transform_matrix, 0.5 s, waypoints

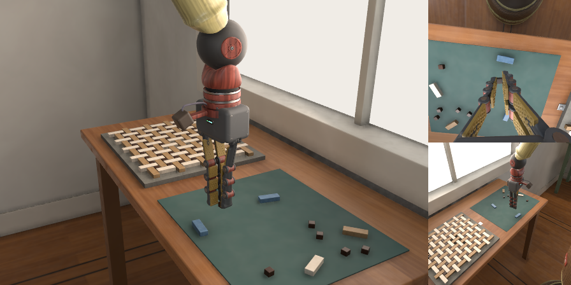R 532 -255 67, 0 -1 -100, 18 98 -1, 12. Camera -22 -734 469, 69 62 -38, 67 -74 0
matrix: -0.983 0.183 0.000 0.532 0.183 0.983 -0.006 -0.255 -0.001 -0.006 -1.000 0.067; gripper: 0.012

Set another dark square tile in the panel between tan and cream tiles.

matrix: -0.969 0.248 -0.001 0.639 0.248 0.969 0.000 -0.096 0.001 0.000 -1.000 0.067; gripper: 0.010
